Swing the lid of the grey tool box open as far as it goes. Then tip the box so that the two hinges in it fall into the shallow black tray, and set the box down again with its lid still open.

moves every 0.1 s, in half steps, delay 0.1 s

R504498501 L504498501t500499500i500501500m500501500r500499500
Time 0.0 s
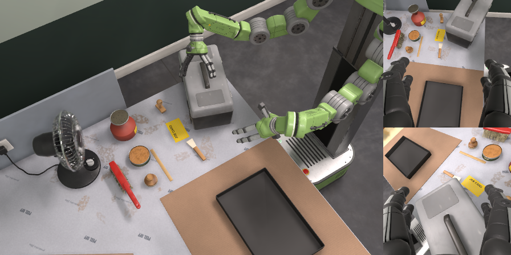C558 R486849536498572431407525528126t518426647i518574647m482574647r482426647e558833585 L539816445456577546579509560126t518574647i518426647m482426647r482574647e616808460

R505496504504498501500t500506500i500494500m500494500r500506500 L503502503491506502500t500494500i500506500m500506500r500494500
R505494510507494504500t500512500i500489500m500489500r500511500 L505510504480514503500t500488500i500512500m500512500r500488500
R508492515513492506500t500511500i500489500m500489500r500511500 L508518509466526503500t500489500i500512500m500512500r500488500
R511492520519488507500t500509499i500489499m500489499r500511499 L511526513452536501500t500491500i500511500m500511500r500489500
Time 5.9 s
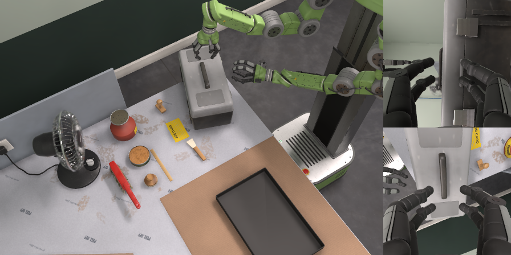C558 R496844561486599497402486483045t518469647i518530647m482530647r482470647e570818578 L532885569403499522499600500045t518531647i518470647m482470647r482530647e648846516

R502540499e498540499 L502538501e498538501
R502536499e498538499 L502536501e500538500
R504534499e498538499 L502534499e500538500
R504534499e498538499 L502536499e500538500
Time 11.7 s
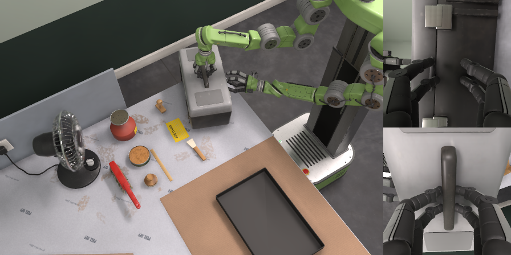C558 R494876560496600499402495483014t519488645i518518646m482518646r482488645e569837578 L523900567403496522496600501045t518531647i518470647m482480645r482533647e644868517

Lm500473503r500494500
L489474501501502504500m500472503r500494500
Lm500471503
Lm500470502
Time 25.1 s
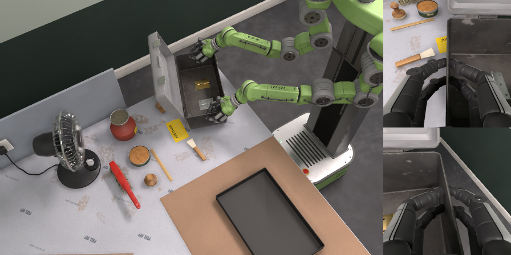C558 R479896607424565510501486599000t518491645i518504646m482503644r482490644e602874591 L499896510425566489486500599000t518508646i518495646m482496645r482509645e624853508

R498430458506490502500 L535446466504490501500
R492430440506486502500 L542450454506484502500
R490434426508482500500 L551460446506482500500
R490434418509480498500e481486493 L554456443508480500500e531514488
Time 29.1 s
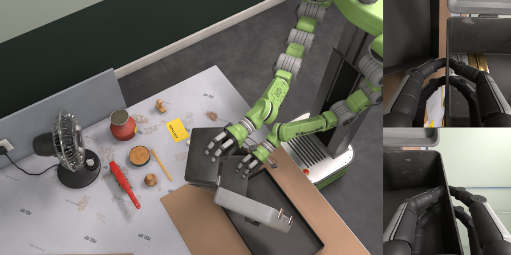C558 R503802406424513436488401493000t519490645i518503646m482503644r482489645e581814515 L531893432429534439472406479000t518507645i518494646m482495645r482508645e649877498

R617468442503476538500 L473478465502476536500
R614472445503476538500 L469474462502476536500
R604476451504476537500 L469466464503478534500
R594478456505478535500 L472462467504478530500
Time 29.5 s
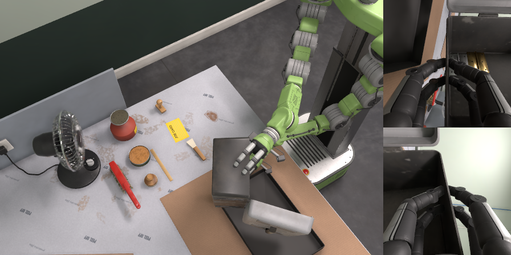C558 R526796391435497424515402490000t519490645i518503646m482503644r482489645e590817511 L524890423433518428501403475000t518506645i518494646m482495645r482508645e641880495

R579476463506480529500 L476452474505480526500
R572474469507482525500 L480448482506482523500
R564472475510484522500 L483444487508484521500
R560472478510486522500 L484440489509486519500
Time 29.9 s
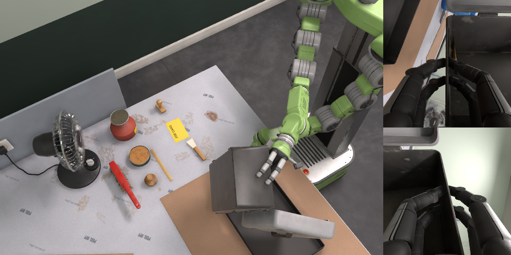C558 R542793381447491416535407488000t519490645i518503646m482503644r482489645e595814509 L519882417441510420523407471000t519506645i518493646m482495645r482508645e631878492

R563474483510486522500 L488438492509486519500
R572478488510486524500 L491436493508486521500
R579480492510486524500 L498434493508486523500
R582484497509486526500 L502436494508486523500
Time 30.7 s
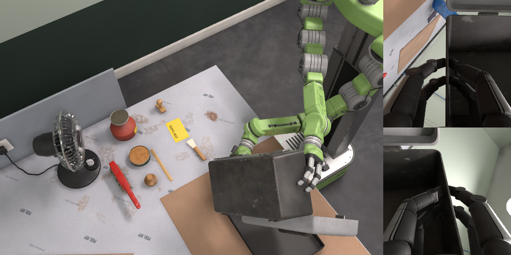C558 R570788372465491407561423485000t519491645i518503646m482503644r482489645e603805507 L517862412454507412553422467000t519506645i518494646m482495645r482508645e619872490

Re494502498
R498494514498500501500
Rt500529482i500455457m500463470r500540472 Lt500470479i500545458m500539470r500459470
R501492513
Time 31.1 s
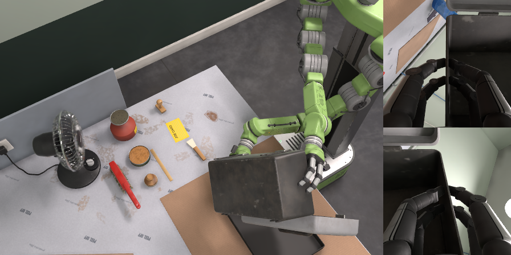C558 R570788372466491406562423485000t519490645i518503646m482503644r482489645e604805508 L516861412454507411553422466000t519506645i518494646m482495645r482508645e618871490

hold
hold
R475498522493506494500 L507518512492506491500
R443504531488514484500 L513546520489512482500
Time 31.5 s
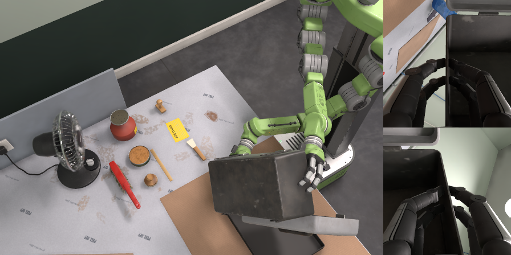C558 R570788372466491406561423485000t519490645i518503646m482503644r482489645e604805508 L516861412454507412553422466000t519506645i518494646m482495645r482508645e618871490

R408512544483520472500 L518576524484520470500
R388516555480524467500 L520582524481524465500
R370522567479528463500 L527586529481528459500
R367522572483530460500 L532574534481528457500
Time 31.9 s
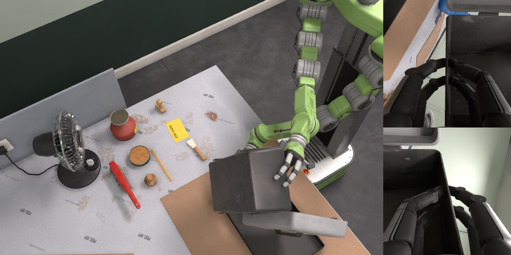C558 R550792380451490413542410487000t519490645i518503646m482503644r482489645e599814508 L519878417443509418530410469000t519506645i518493646m482495645r482508645e627877492

R362520581485530458500 L540556543484530456500
R364520588487530457500 L544538550488530455500
R365522594490532455500 L543520554490530455500
R364524598492532456500 L540506557490530454500i500546458m500539471r500460471
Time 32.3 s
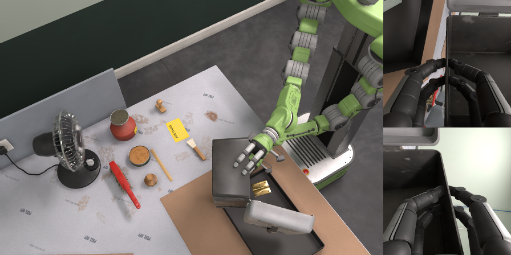C558 R520798395432501427508401491000t519490645i518503646m482503644r482489645e589819511 L527892426432522430493403475000t519506645i518493646m482495645r482507645e641881495

R363528608494532457500e466486511 L537492559492532454500e538470513
R366532619494532455500 L534482562493532452500
R371536636494532455500 L531470565492534454500
R376540649494534457500 L528464570492536454500
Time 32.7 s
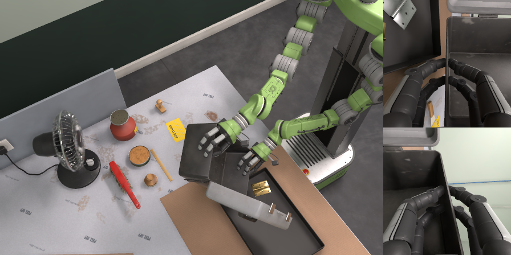C558 R490806417421524444473404497000t519490645i518503646m482503644r482489645e578817516 L534892438428543445457411485000t519506645i518493646m482495645r482508645e651877498

R383540662492536456500 L519450572490536454500
R389544670492536456500 L512444572490536454500
R397554678493536459500 L502444571490536454500
R406560681491536460500 L493448569489536457500
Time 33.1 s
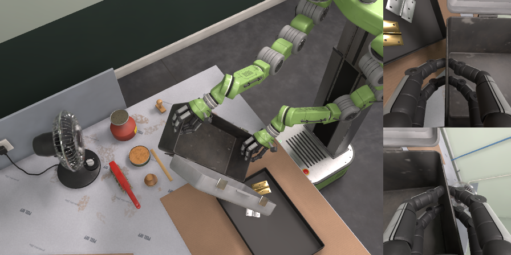C558 R465818451421548463444418512000t519490645i518503646m482503644r482489645e564817527 L537885452434564461429429504000t519506645i518493646m482495645r482508645e650870499

R426560683487536465500 L487454561486536463500
R451560686483536472500 L484464554482536470500m500540469
R485556683478536481500i500455456 L487478544477538479500
R511550678476536489500 L490488535473538486500
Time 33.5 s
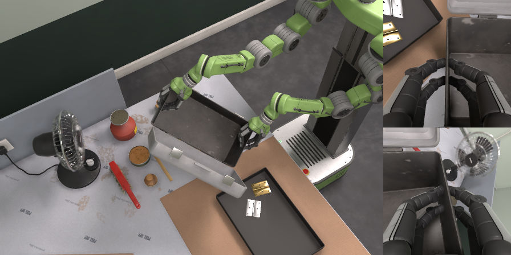C558 R450833489427565478432436536000t519490645i518503646m482503644r482489645e554823542 L534879464443577471418451530000t518506645i518494646m482495645r482508645e641861498

R531550675474538495500 L489494532471538492500
R540554678472540496500 L486494533470540496500
R548562674472540496500 L480496540470540496500
R554566674471540498500 L475492545470540496500
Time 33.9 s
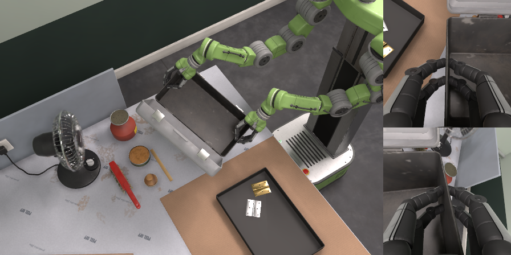C558 R456845526426566486443450565000t519490645i518503646m482503644r482489645e559845560 L530879471440575473429465561000t518506645i518494646m482495645r482508645e640860499

R559570669471540498500 L470490552470540497500
R563572664471540498500 L469490556470540497500
R565570650475536499500e548544543 L470496562473536499500e486492513
R563570637479534500500 L469502564475534501500i500546456m500539470e485494515
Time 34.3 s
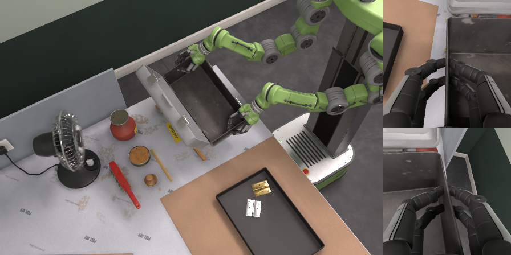C558 R467862562426567494463467587000t519490645i518503646m482503644r482489645e573862578 L523878482436573477449482584000t518506645i518494646m482495645r482508645e637859501

R554566617482528505500 L470512562480528503500e487502515
R545564605486524506500e541534522 L470520560484524506500e489510516
R534552591490520507500 L473526559487520509500
R531554586491518510500 L475530559489518509500
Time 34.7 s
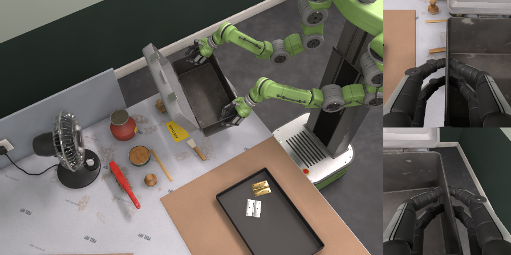C558 R476876586426567500481479596000t519490645i518503646m482503644r482489645e587874588 L515883495432570481466493594000t518506645i518494646m482495645r482508645e633859504

R531554582493518510500 L477532560490516507500
R528552577493518509500 L477530558489516509500
R525548564494514507500i500455455r500540473 L480532546491514508500
R522544548496510507500 L488530536494512507500
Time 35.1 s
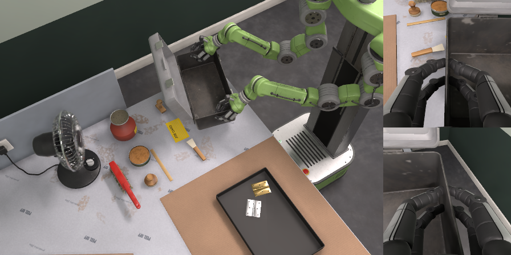C558 R481889603424564505494485599000t519490645i518503646m482503644r482489645e599879591 L509891508427567484478499598000t518506645i518494646m482495645r482508645e631861508

R516536530498508506500 L493528523
R510530515 L501528511498504506500
R507524504501502504500 L504524501
R506520500 L507522498
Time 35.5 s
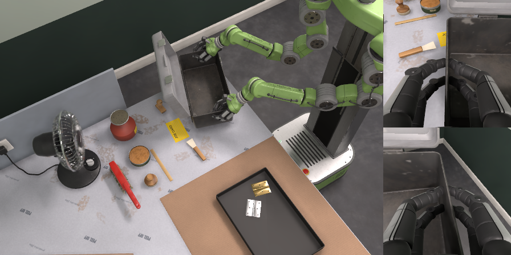C558 R483898609423564507498486599000t519490645i518503646m482503644r482489645e604882592 L506898512426566487483500598000t518507645i518494646m482495645r482508645e629863509

R506516500 L505516497
R504512499 L507512498
R504504499 L507506498
Re507464498
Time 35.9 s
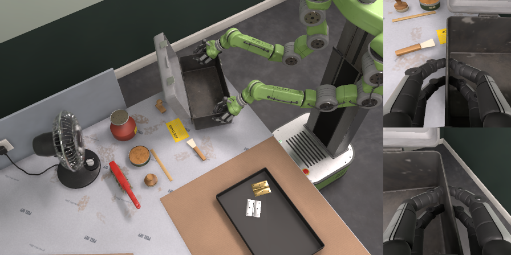C558 R483902609423563507499487599000t519490645i518503646m482503644r482489645e605883591 L507902512425565487483500598000t518507645i518494645m482495645r482508646e630865509

Re505462497
Re504464499
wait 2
R504494499499500502500 L504494499m500538471
hold
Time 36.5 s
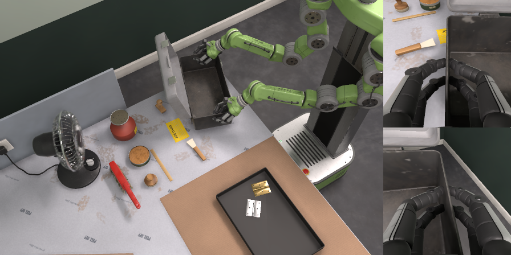C558 R483902608422562507498487599000t519490645i518503646m482503644r482489645e606883591 L507902512425565487483500598000t519507645i518494645m482495645r482508646e630865509

hold
hold
R502498501502500501500t500527485i500457461m500466475r500537477 L502498499t500472482i500543462m500536475r500463475
Rt500513494i500477486m500483491r500518492 Lt500487493i500523486m500518491r500481491
Rt500499500i500499500m500500501r500501500 Lt500501500i500501500m500501500r500499500
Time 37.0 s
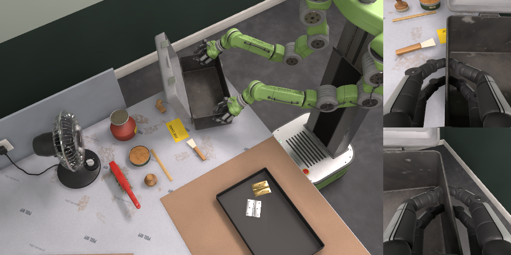C558 R483902608422562507498487599000t519490645i518503646m482503644r482489645e606883591 L507902512425565487483500598000t519507645i518494645m482495645r482508646e630865509

Ri500501500m500501500r500499500 L502498499500500500500i500499500m500499500r500501500
R502498499t500499500i500501500m500501500r500499500 Lt500501500i500499500m500499500r500501500
Rt500499499i500501499m500502499r500499499 L502500501t500501499i500499499m500498499r500501499
Rt500497499i500503499m500503499r500498499 Lt500503499i500497499m500497499r500502499
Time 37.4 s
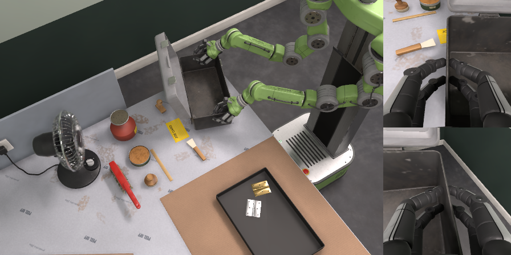C558 R483902608422562507498487599002t519488646i518506647m482505645r482486646e606883591 L507902512425565487483500598002t519509646i518491646m482493646r482511647e630865509

Rt500489500i500516499m500516500r500489500 Lt500511500i500488500m500487500r500510500
Rt500488501i500518499m500516501r500487501 Lt500512501i500485500m500485501r500512500
Rt500493502i500514501m500514502r500491502 Li500489501
Rt500499501r500498501 Lt500504501
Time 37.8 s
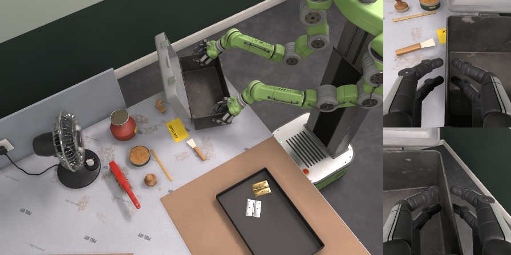C558 R483902608422562507498487599022t519479646i518517646m482516645r482479645e606883591 L507902512425565487483500598020t519518646i518483646m482484646r482518646e630865509

Rr500502501
hold
R510482503501502498500 L510484501r500500501
R520462504 L520462502499500502500
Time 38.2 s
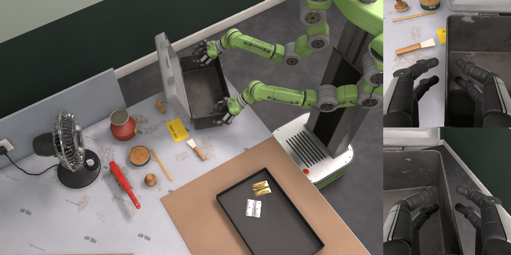C558 R483902608422562507498487599030t519477647i518523647m482522646r482477647e606883591 L507902512425565487483500598029t519522647i518477647m482477646r482523646e630865509

R536434506498498499500 L534434504
R553414511496494501500 L548416506499500502500
R574400519491490504500 L563402506498500506500
R591398524486484506500 L571398506497500510500
